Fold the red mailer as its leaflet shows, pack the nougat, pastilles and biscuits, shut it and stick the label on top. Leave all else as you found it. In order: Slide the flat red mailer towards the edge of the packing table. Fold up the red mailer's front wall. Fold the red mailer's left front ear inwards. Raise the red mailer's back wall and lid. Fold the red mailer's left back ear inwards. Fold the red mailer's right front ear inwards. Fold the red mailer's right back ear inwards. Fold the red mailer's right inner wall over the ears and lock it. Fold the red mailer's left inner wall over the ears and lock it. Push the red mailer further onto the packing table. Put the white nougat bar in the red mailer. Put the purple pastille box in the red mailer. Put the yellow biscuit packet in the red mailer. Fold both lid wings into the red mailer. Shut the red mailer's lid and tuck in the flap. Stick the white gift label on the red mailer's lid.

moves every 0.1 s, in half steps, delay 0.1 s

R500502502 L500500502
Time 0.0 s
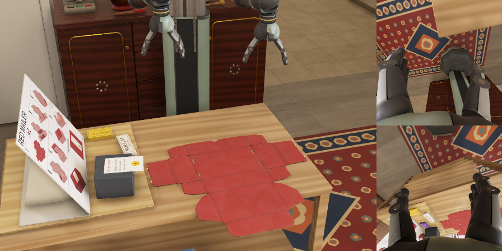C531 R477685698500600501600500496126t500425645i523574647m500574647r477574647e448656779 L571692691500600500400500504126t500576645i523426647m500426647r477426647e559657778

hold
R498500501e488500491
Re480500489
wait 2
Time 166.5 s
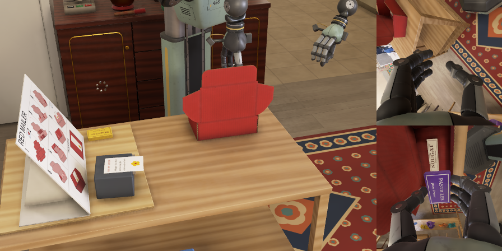C531 R539687648499600500480500598045t500467645i523530646m500530647r477530647e473581639 L630702710454577455554564555027t500523645i523479647m500479646r477479646e654629816

R499602498
R497552499
hold
hold
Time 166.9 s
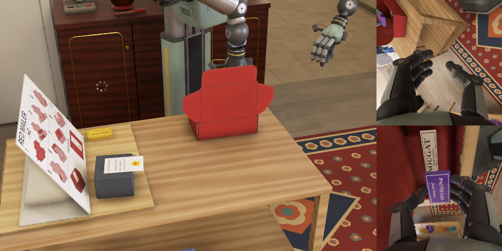C531 R540707647500600500480499598045t500467645i523530646m500530647r477530647e481592632 L630702709454577455554564555027t500523645i523479647m500479646r477479646e654629816

hold
hold
hold
R497502497
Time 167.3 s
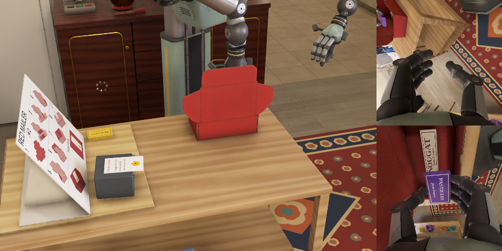C531 R540707648500600500480500598045t500467645i523530646m500530647r477530647e481592632 L630702710454577455554564555027t500523645i523479647m500479646r477479646e654629816

R496502495
hold
hold
hold
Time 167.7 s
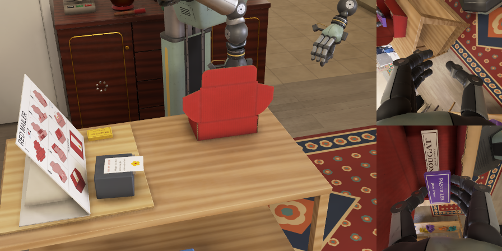C531 R539707647500600500480500598045t500467645i523530646m500530647r477530647e480593632 L630702710454577455554564555027t500523645i523479647m500479646r477479646e654629816

R501520489
R503542478
R504556480
R502558489
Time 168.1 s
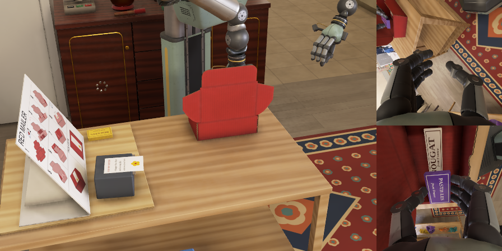C531 R540712644500600500480500598045t500467645i523530646m500530647r477530647e482595631 L630702710454577455554564555027t500523645i523479647m500479646r477479646e654629816

R499556496
R498554501
R498544501
R498530501t500508498i500496499m500496499r500496499
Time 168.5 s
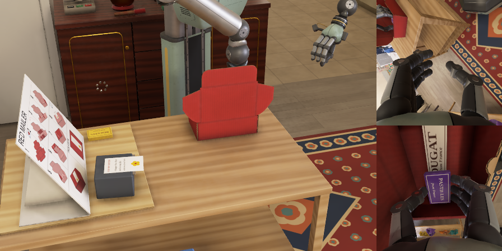C531 R540724643500600500480500598045t500467645i523530646m500530647r477530647e487602629 L630702710454577455554564555027t500523645i523479647m500479646r477479646e654629816

R500516500t500503500i500499500m500499500r500499500
Rt500499500i500501500m500501500r500501500e497508497
hold
Rt500499500i500501500m500501500r500501500
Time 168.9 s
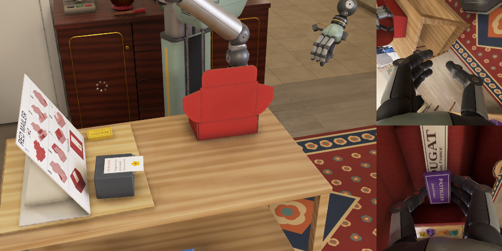C531 R540727643500600500480500598047t500466645i523531646m500531647r477531647e488605628 L630702710454577455554564555027t500523645i523479647m500479646r477479646e654629816

Rt500499500i500501500m500501500r500501500
Rt500497500i500503500m500503500r500503500
Rt500493500i500506500m500507500r500506500
Rt500493500i500506500m500506500
Rt500493500
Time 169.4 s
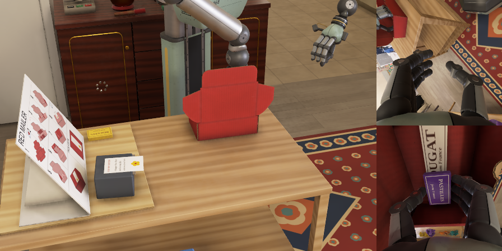C531 R540727643500600500480500598053t500463645i523534646m500534647r477534647e488605628 L630702710454577455554564555027t500523645i523479647m500479646r477479646e654629816

hold
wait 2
Rt500500499
hold
hold
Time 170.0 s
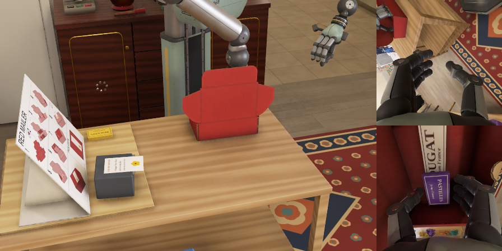C531 R540727643500600500480500598063t500457645i523538646m500538647r477537647e488605628 L630702710454577455554564555027t500523645i523479647m500479646r477479646e654629816

Rt500501500
Rt500501500
R499500503t500502500
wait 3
R498462501t500501501
R497422503
R494406513
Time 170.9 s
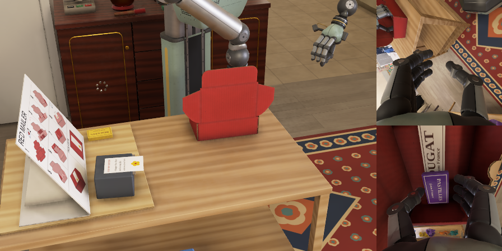C531 R541724643500600500480500598061t500459645i523538646m500538647r477537647e487603628 L630702710454577455554564555027t500523645i523479647m500479646r477479646e654629816

R492406522t500499500i500502500m500502500r500503500
R494392515t500495500i500506500m500506500r500506500e459440529
R496378506t500492500i500509500m500509500r500509500e455440534
R496370501e454438539
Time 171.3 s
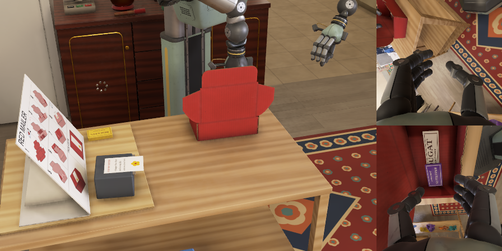C531 R540702646500600500480500598063t500459645i523540646m500540647r477540647e478590633 L630702710454577455554564555027t500523645i523479647m500479646r477479646e654629816

R490372501e453444541
R458392495
R425416490501498502500
R393454483e391492545
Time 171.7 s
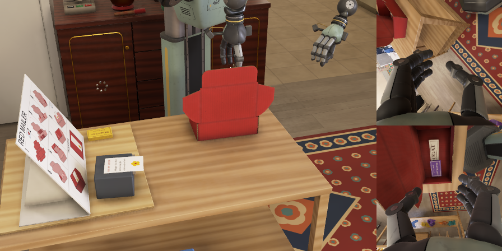C531 R536675645501600500480500598076t500452645i523547646m500547647r477547647e465579642 L630702710454577455554564555027t500523645i523479647m500479646r477479646e654629816

R373488480e381504553
R371518480498498501500e387518553
R375534481e396536548
R393538483e412556532
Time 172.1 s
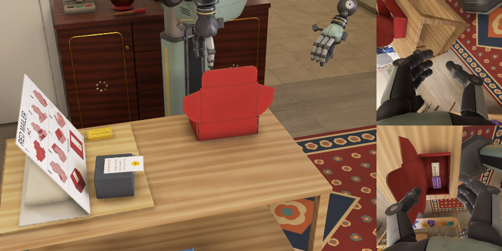C531 R512670642501600500478500598077t500452645i523547646m500547647r477547647e439581652 L630702710454577455554564555027t500523645i523479647m500479646r477479646e654629816

R409538486e427568521
R416538488501498502500e441550531
R418536488e452508552
R416534490e465466573
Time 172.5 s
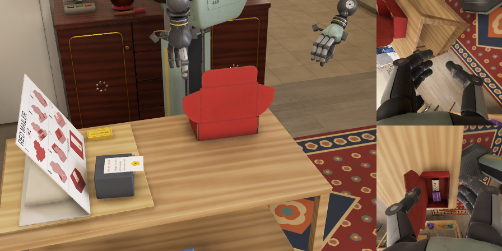C531 R491677639501600501476500597077t500452645i523547646m500547647r477547647e421595659 L630702709454577455554564555027t500523645i523479647m500479646r477479646e654629816

R415532493499500503500e477452575
R406538490499498503500e479464570
R387546483e476474572
R378550482498498501500e473494564
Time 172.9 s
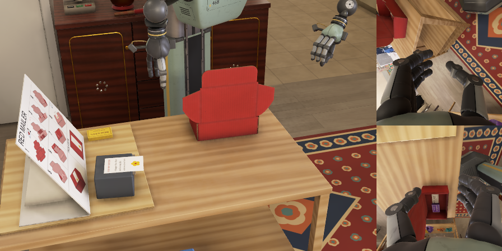C531 R473685636500600501475500597077t500452645i523547646m500547647r477547647e414588675 L630702710454577455554564555027t500523645i523479647m500479646r477479646e654629816

R374552483e476502554
R373552486e486500541
R375552485500498500500e491498528
R377550485e493502517
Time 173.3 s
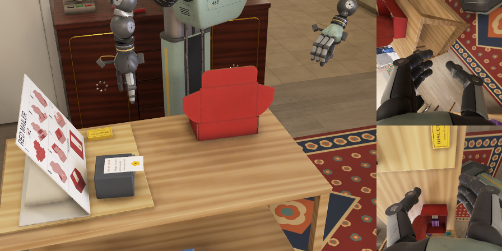C531 R446696632501600500474500597077t500452645i523547646m500547647r477547647e409588687 L630702710454577455554564555027t500523645i523479647m500479646r477479646e654629816

R379550486e496506506
R415534491499500503500e496506501
R461514498
hold
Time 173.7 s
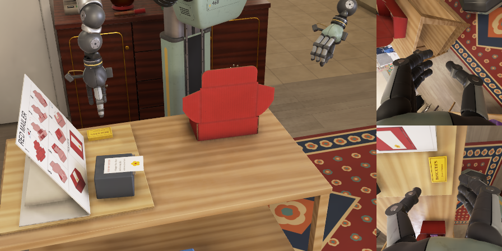C531 R422705629501600501473500596077t500452645i523547646m500547647r477547647e408589688 L630702709454577455554564555027t500523645i523479647m500479646r477479646e654629816

R503500503
hold
hold
R501502502
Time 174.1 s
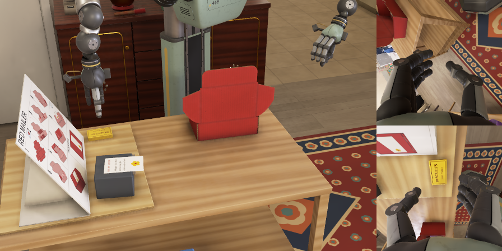C531 R422705629500600500473500596077t500452645i523547646m500547647r477547647e408589688 L630702710454577455554564555027t500523645i523479647m500479646r477479646e654629816

hold
hold
R499532503500502500500
R496562501500504500500
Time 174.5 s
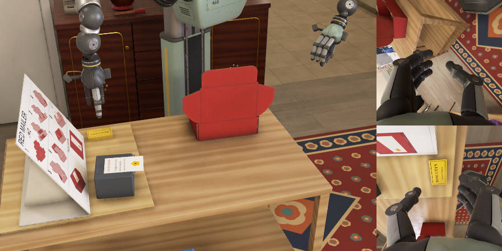C531 R422706629500600500474500596077t500452645i523547646m500547647r477547647e408589688 L630702710454577455554564555027t500523645i523479647m500479646r477479646e654629816

R497574499
R497568499498502501500
R499556503
R501544504
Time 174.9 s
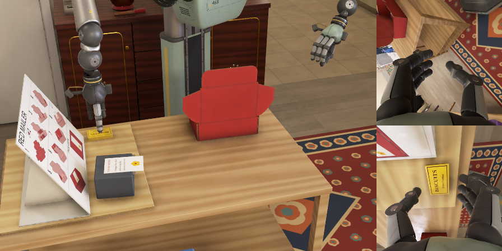C531 R421721629500600500476500597077t500452645i523547646m500547647r477547647e407596682 L630702709454577455554564555027t500523645i523479647m500479646r477479646e654629816

R501538502
R499536503500500500500t500502500i500498500m500499500r500498500
R498524501t500505500i500495500m500495500r500495500
Ri500495500
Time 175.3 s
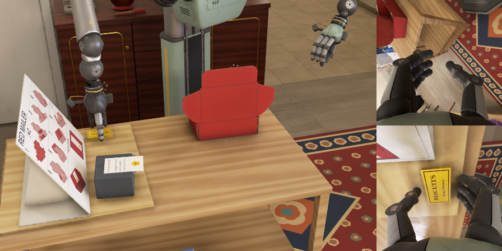C531 R421729629500600500476500597076t500453645i523546646m500547647r477546647e407601678 L630702710454577455554564555027t500523645i523479647m500479646r477479646e654629816

Ri500495500m500495500r500495500
Rt500504500i500495500m500495500r500495500
Rt500504500i500495500m500495500r500495500
Rt500504500i500495500m500495500r500495500
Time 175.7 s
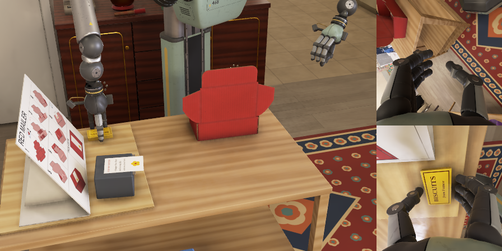C531 R421729629500600500476500597065t500457645i523540646m500541647r477540647e407601677 L630702710454577455554564555027t500523645i523479647m500479646r477479646e654629816

Rt500505500i500495500m500495500r500495500
Rt500505500i500495500m500495500r500495500
Rt500505500i500495500m500495500r500495500
Rt500505500i500495500m500495500r500495500
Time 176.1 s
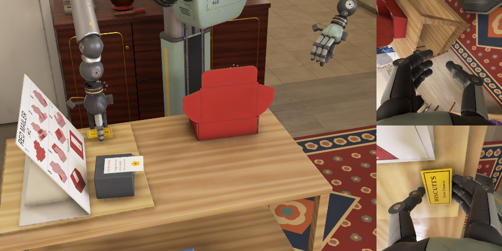C531 R421729629500600500476500597055t500462645i523534646m500535647r477534647e407601677 L630702709454577455554564555027t500523645i523479647m500479646r477479646e654629816

Rt500501500i500495500m500495500r500499500
Ri500500501m500499500
Rt500505499i500499500m500499500r500498500
Rt500510498i500497499m500497499r500496499
Rt500512498i500495499m500495499r500495499
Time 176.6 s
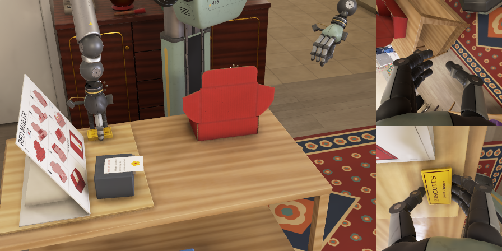C531 R421729629500600500476500597052t500463645i523532647m500533647r477533647e407601677 L630702710454577455554564555027t500523645i523479647m500479646r477479646e654629816

Rr500495499
Ri500494499m500494499r500494499
R501496502
R501470502
R499442504e497472535
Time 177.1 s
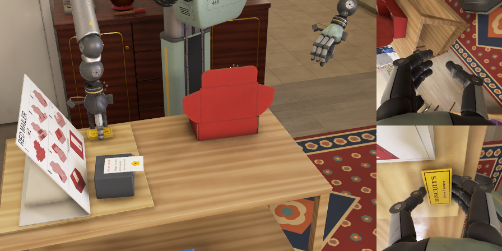C531 R421728629500600500476500597049t500465645i523532647m500532647r477532647e407601677 L630702709454577455554564555027t500523645i523479647m500479646r477479646e654629816

R499428504
R501426504
R499428503
R508430504
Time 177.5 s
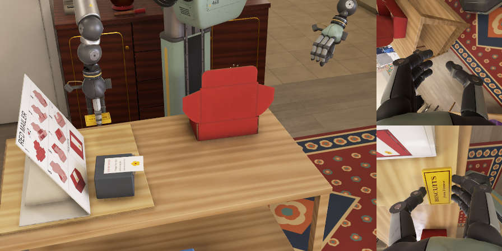C531 R421713629500600500476500597049t500465645i523532647m500532647r477532647e407594685 L630702710454577455554564555027t500523645i523479647m500479646r477479646e654629816

R554442509
R602450514
R627452518502502499500
R629452520e505504477
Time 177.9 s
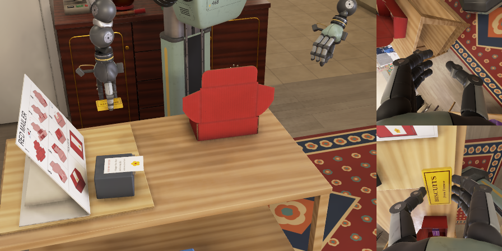C531 R436700630500600500476500597049t500465645i523532647m500532647r477532647e409588689 L630702710454577455554564555027t500523645i523479647m500479646r477479646e654629816

R628454518
R627454519499502498500
R625454519e525510437
R622454518e541498427
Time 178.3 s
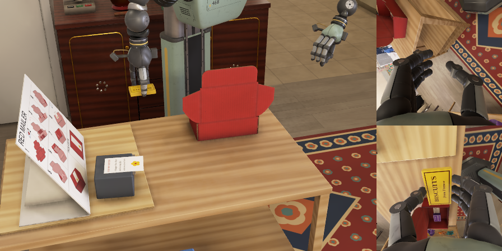C531 R464689634500600499477500597049t500465645i523532647m500532647r477532647e411590681 L630702710454577455554564555027t500523645i523479647m500479646r477479646e654629816

R615458516e547496425
R604462514e550498428
R599466513501502497500e563470443
R597470514e583434464
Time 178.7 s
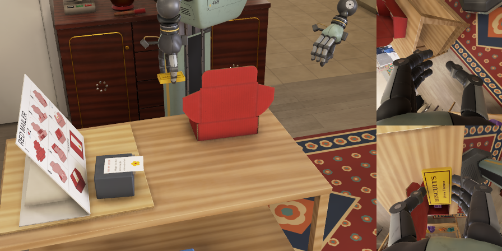C531 R488680637500600500478500598049t500465645i523532647m500532647r477532647e420590665 L630702709454577455554564555027t500523645i523479647m500479646r477479646e654629816

R602472514e592426473
R608488514499500498500
R610512513e609462455
R582558510e591496446
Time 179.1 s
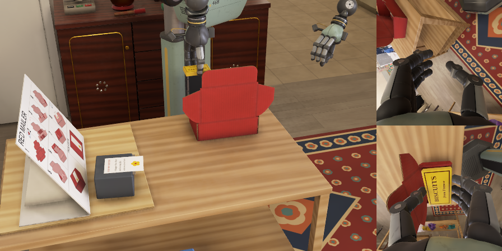C531 R510676640499600500480500598049t500465645i523532647m500532647r477532647e440576657 L630702710454577455554564555027t500523645i523479647m500479646r477479646e654629816

R537604502e566530440
R506630498
R499632496
R497592499
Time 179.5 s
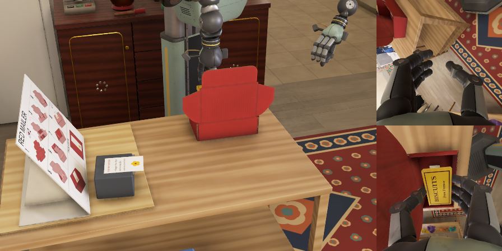C531 R518699642499600501480499598049t500465645i523532647m500532647r477532647e457580643 L630702710454577455554564555027t500523645i523479647m500479646r477479646e654629816

R499536498
hold
hold
R498500501
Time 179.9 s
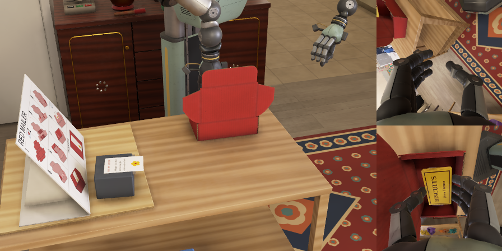C531 R518707641500600500480500598049t500465645i523532647m500532647r477532647e462586638 L630702710454577455554564555027t500523645i523479647m500479646r477479646e654629816

hold
R497502499
R497500499
R497500499
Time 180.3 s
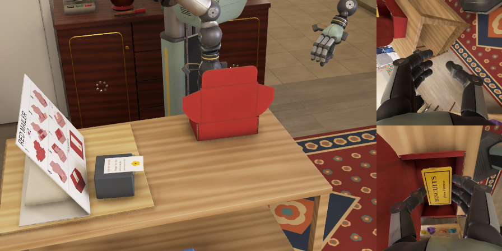C531 R518707641500600500480500598049t500465645i523532647m500532647r477532647e461586638 L630702710454577455554564555027t500523645i523479647m500479646r477479646e654629816

hold
hold
R501522489
R504542480500502500500
R502554480
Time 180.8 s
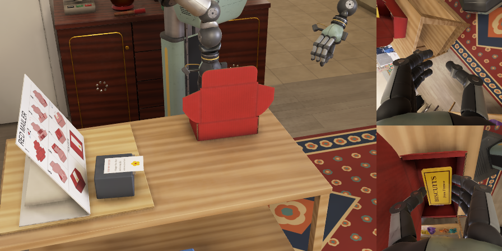C531 R518708640500600500480500598049t500465645i523532647m500532647r477532647e462587638 L630702710454577455554564555027t500523645i523479647m500479646r477479646e654629816

R500556487500502500500
R499556496
R500554500
R498542501
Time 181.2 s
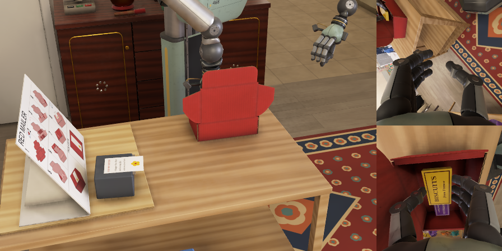C531 R518720637500600500481500598049t500465645i523532647m500532647r477532647e468593633 L630702710454577455554564555027t500523645i523479647m500479646r477479646e654629816

R498530501t500507499i500495499m500496499r500496499
R498516501t500502500i500498500m500499500r500499500
Rt500499500i500501500m500501500r500501500
hold
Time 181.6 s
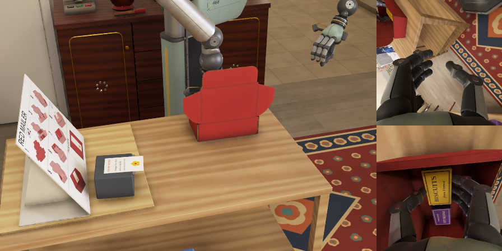C531 R518727637500600500481500598050t500464645i523532647m500532647r477532647e471597631 L630702710454577455554564555027t500523645i523479647m500479646r477479646e654629816

Rt500499500i500501500m500501500r500501500
Ri500501500m500501500r500501500
Rt500497500i500503500m500503500r500503500
Rt500493500i500507500m500507500r500507500
Rr500506500
Rt500494500
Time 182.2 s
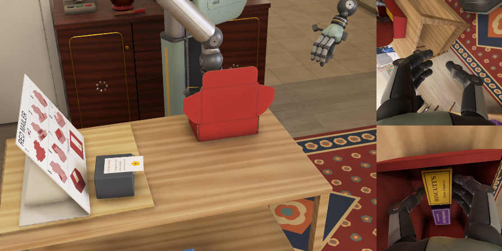C531 R518727637500600500481500598061t500459645i523537647m500538647r477538647e471597631 L630702710454577455554564555027t500523645i523479647m500479646r477479646e654629816

Rt500496499
hold
hold
hold
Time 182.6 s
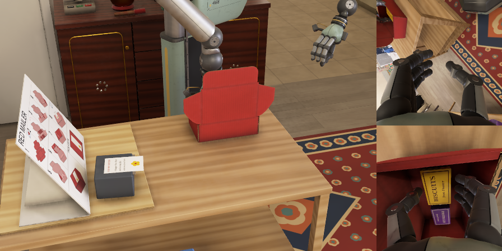C531 R518727637500600500481500598067t500455645i523540647m500540647r477540647e471597631 L630702710454577455554564555027t500523645i523479647m500479646r477479646e654629816

R500462500t500501500
R499420503t500501500
R494406515t500502500
R491408524t500502500
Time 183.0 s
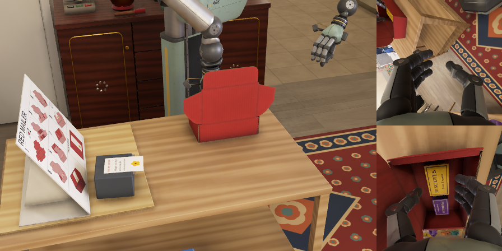C531 R518715637500600500481500598067t500455645i523540647m500540647r477540647e467592634 L630702709454577455554564555027t500523645i523479647m500479646r477479646e654629816

R495402516t500502500
R498402507
R499436503
hold
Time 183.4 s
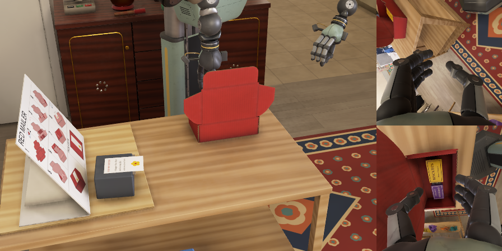C531 R518695640500600500481500598066t500457645i523540647m500540647r477540647e457581643 L630702710454577455554564555027t500523645i523479647m500479646r477479646e654629816

hold
hold
R498502501
hold
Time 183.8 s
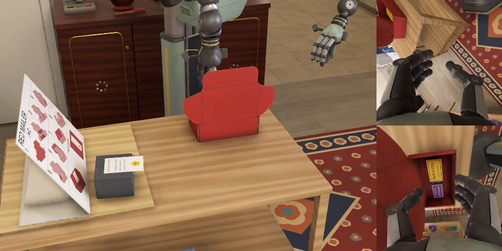C531 R518694640500600500481500598066t500457645i523540647m500540647r477540647e456580644 L630702709454577455554564555027t500523645i523479647m500479646r477479646e654629816

hold
hold
R499502503
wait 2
R498500501
R498496501 L498496501
